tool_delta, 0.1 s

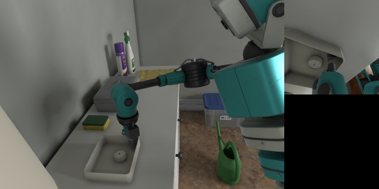R -80 476 550, 0 100 0, 87 0 50, 40. Camera 496, -4 46 89, 100 9 0

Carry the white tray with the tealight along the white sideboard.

R501506459500500500500
